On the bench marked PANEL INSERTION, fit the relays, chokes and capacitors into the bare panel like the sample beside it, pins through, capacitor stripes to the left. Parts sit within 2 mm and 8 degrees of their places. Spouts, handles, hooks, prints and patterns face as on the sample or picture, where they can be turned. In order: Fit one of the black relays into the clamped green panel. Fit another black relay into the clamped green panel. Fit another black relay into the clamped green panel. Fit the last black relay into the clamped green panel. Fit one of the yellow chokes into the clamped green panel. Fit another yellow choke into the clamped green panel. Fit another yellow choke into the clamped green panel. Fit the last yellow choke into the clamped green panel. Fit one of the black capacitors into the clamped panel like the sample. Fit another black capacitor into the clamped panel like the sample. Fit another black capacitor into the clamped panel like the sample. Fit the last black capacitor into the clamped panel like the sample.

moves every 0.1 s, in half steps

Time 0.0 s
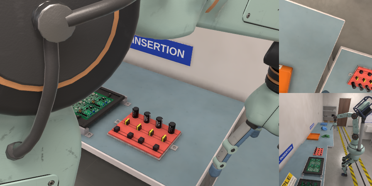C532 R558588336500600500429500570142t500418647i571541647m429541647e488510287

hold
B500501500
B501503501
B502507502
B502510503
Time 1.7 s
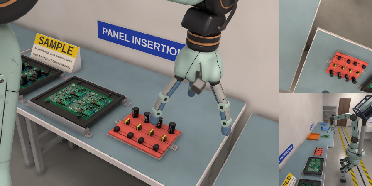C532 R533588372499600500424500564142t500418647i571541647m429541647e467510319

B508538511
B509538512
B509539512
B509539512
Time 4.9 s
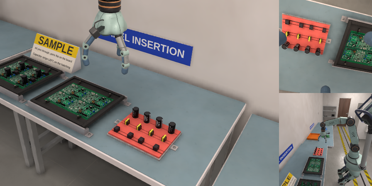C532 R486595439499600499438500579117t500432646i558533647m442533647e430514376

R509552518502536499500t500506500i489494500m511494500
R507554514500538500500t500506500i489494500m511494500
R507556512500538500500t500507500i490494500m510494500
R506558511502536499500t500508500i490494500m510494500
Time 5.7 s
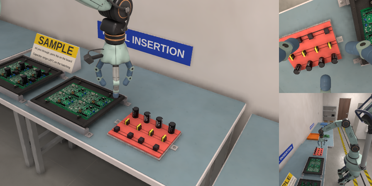C532 R489620444499600500490500600068t500451646i533519647m467519647e438519386

R503558503499538498500t500512500i490494500m510494500
R501558504502538499500t500512500i490494500m510494500
R501556504502536499500t500512500i496497500m504497500
R501558502500536500500t500512500i496498500m504498500
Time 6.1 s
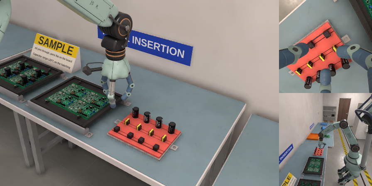C532 R490633445500600500519500598041t500466647i523513647m477513647e442523390

R501558502500536500500t500506500i499499500
R501556502502536499500t500505498i489494496m511494496
R500546500502538499500t500504500i499499500m501499500
R499536498500536500500t500506498i493496497m507496497
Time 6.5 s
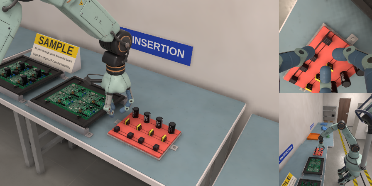C532 R490645445500600500546500589026t500474646i517509645m484510645e446527394

R500518500500520500500t500502501i504502502m496502502
R500506500
hold
R500498500500500500500
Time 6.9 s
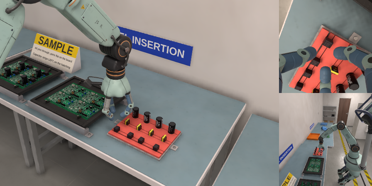C532 R490647445500600500554500584030t500476646i520511647m481511647e446528395

hold
R500502500
R501514502
R500526504
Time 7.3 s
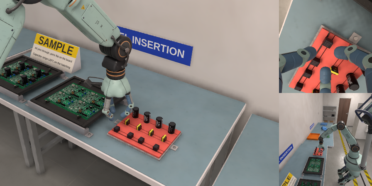C532 R490648445500600500554500584030t500476646i520511647m480511647e447529396

R500532504
R501534502
R500532500
R500528500
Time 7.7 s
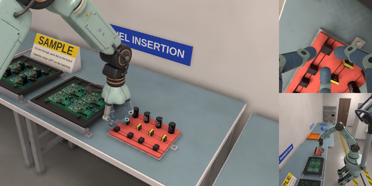C532 R490655446500600500554500584030t500476646i520511647m480511647e449532399

R500518500
hold
hold
hold
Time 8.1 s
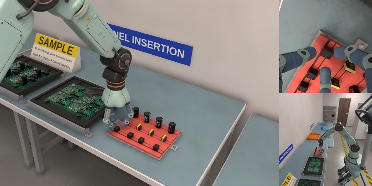C532 R490658446500600500554500584030t500476646i520511647m480511647e450533400

R500512500
R500526500
R499526498
R500518500
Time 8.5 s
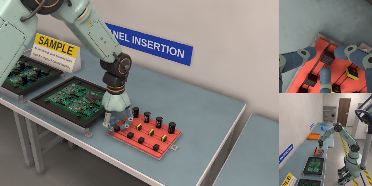C532 R490662446500600500554500584030t500476646i520511647m480511647e451535401

hold
R500502500
Rt500506500i494497500m506497500
Rt500512500i490494500m510494500
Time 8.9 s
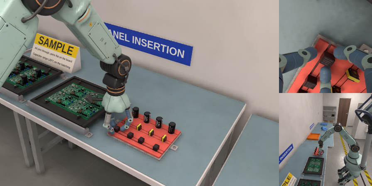C532 R490663446500600500554500584025t500479647i518510647m482510647e452536402

Rt500505500i496498499m503498499
Rt500504498i493496497m507496497
Rt500504497i492496495m508496495
hold
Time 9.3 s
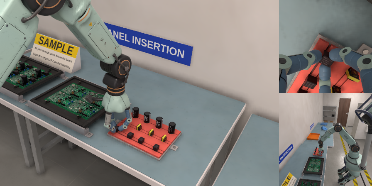C532 R490663446500600500554500584014t500486645i514507646m486507646e452536402

hold
Rm508497497
hold
Ri492497497
hold
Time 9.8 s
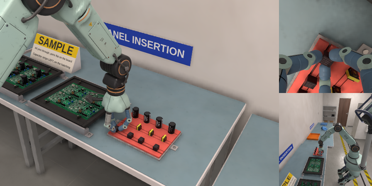C532 R490663446500600500554500584013t500486645i514507646m486507646e452536402

hold
R500486500
R498472501500496500500
R491462512499484498500
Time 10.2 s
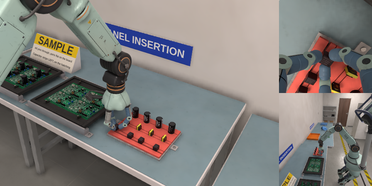C532 R490660446500600500553500585013t500486645i514507646m486507646e451534401

R484460527499470498500
R477470541500464500500
R471484549500462500500t500502499
R471494553499464498500
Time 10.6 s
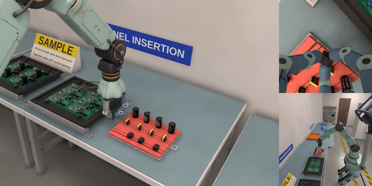C532 R485653454501600500530500595013t500486645i514507646m486507646e446533402

R469498554497464499500
R469500554498462501500
R469500554500462500500
R469500554500462500500
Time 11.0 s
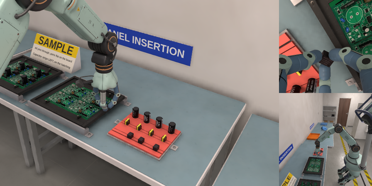C532 R478653466502600499502501600014t500486645i514507646m486507646e443536408

R468500552499464498500
R469500554499464498500
R469500554500464500500
R470500552500464500500
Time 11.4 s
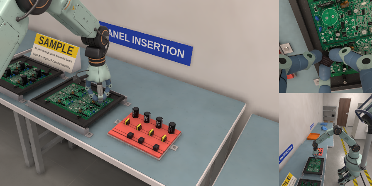C532 R471653478503600499475502597013t500486645i514507646m486507646e441540414

R468502552497462499500
R469500554497464499500
R469500554500464500500
R470500552500464500500i492498496
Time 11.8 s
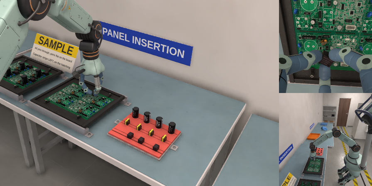C532 R464653489504600498449503586013t500486645i514507646m486507646e437546420

R469502554500462500500
R469504554497464499500
R471506549497464499500m509498496
R479508535498464501500i492498497
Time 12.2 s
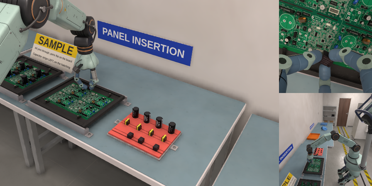C532 R458654501505600497427505568013t500486645i513507646m486507646e434553427

R487508522500466500500
R495504510500480500500
R499502503500492500500
hold
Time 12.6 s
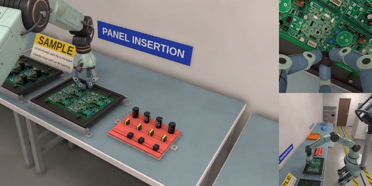C532 R456655504505600498416505555014t500486645i514507646m487507646e433556429

R500500500
R500502500
R498510501499502503500
R497518499
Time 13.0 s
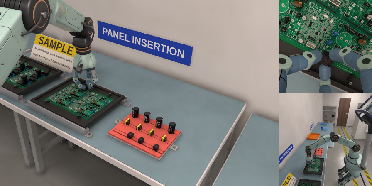C532 R456656504504600497417505555014t500486645i514507646m487507646e433557429

R497520499499500503500
R500514500i491498496
R500510500
R500506500
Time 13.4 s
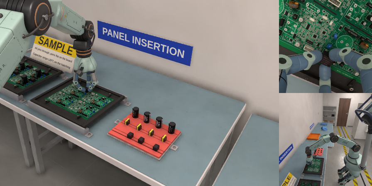C532 R455659504503600497417504555013t500486645i514507646m487507646e434559430

R500504500
R501502502
hold
R498500501
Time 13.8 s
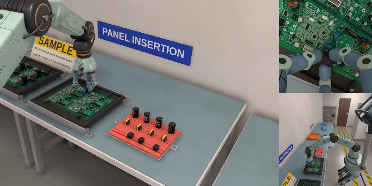C532 R455660504503600497416504555013t500486645i514507646m487507646e434559430

R497500499
R499500498
R501500497
R504502499t500502500
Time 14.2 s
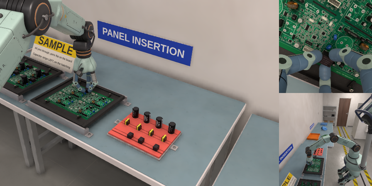C532 R455660503503600497416504555013t500486645i514507646m487507646e434559430

hold
R501502502
hold
R498502501
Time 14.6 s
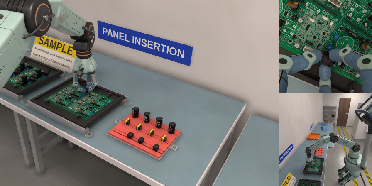C532 R456660504503600497417504555013t500486646i514507646m487507646e434559430

hold
R500500500
hold
R500502500
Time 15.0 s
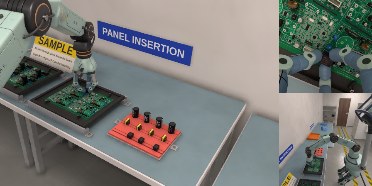C532 R455660504503600497416504555013t500486646i514507646m487507646e434559430

Ri493499497m506498497
R500502500t500501500i498500499m502499499
Rt500499500i501501500m499501500
Rt500496500i503502500m497502500
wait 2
